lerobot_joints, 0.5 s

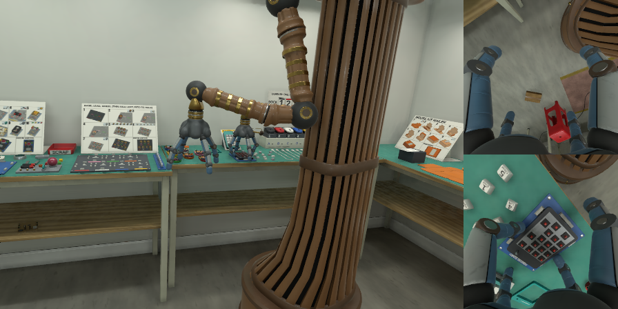R joints 23 12 -57 84 10 -90 -37, 554 -33 806, 0 -1 -100, 34 94 0, 91, tips 0 -56 179, 116 0 177, 0 55 178, -116 0 177. L joints 11 -25 41 124 17 -104 45, 199 538 915, 0 0 -100, 0 -100 0, 195, tips 0 110 179, 110 0 179, 0 -110 179, -110 0 179. Torso joints 580. Base. Camera -855 1211 1276, 75 -62 -25, -62 -78 7
{"right_j1.pos": 22.7, "right_j2.pos": 12.5, "right_j3.pos": -56.8, "right_j4.pos": 83.6, "right_j5.pos": 10.0, "right_j6.pos": -90.4, "right_j7.pos": -36.6, "right_grip.pos": 47, "right_thumb_x.pos": 0.0, "right_thumb_y.pos": -55.9, "right_thumb_z.pos": 178.8, "right_index_x.pos": 115.7, "right_index_y.pos": 0.0, "right_index_z.pos": 176.8, "right_middle_x.pos": -0.1, "right_middle_y.pos": 55.2, "right_middle_z.pos": 178.4, "right_ring_x.pos": -115.8, "right_ring_y.pos": 0.0, "right_ring_z.pos": 176.7, "left_j1.pos": 10.9, "left_j2.pos": -25.0, "left_j3.pos": 41.2, "left_j4.pos": 123.6, "left_j5.pos": 16.6, "left_j6.pos": -103.6, "left_j7.pos": 44.7, "left_grip.pos": 100, "left_thumb_x.pos": 0.0, "left_thumb_y.pos": 109.8, "left_thumb_z.pos": 178.8, "left_index_x.pos": 109.8, "left_index_y.pos": 0.0, "left_index_z.pos": 178.8, "left_middle_x.pos": 0.0, "left_middle_y.pos": -109.8, "left_middle_z.pos": 178.8, "left_ring_x.pos": -109.8, "left_ring_y.pos": 0.0, "left_ring_z.pos": 178.8, "t1.pos": 580.4, "forward.pos": 0.0, "left.pos": 0.0, "turn_left.pos": 0.0}

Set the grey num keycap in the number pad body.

{"right_j1.pos": 23.1, "right_j2.pos": 12.3, "right_j3.pos": -56.4, "right_j4.pos": 87.7, "right_j5.pos": 9.8, "right_j6.pos": -94.4, "right_j7.pos": -36.8, "right_grip.pos": 51, "right_thumb_x.pos": 0.0, "right_thumb_y.pos": -60.4, "right_thumb_z.pos": 178.8, "right_index_x.pos": 142.3, "right_index_y.pos": 0.0, "right_index_z.pos": 161.0, "right_middle_x.pos": -0.1, "right_middle_y.pos": 59.8, "right_middle_z.pos": 178.4, "right_ring_x.pos": -141.8, "right_ring_y.pos": 0.0, "right_ring_z.pos": 160.9, "left_j1.pos": 10.9, "left_j2.pos": -25.0, "left_j3.pos": 41.2, "left_j4.pos": 123.6, "left_j5.pos": 16.6, "left_j6.pos": -103.6, "left_j7.pos": 44.7, "left_grip.pos": 100, "left_thumb_x.pos": 0.0, "left_thumb_y.pos": 109.8, "left_thumb_z.pos": 178.8, "left_index_x.pos": 109.9, "left_index_y.pos": 0.0, "left_index_z.pos": 178.8, "left_middle_x.pos": 0.0, "left_middle_y.pos": -109.9, "left_middle_z.pos": 178.8, "left_ring_x.pos": -109.8, "left_ring_y.pos": 0.0, "left_ring_z.pos": 178.8, "t1.pos": 580.3, "forward.pos": -0.1, "left.pos": 0.0, "turn_left.pos": 0.0}
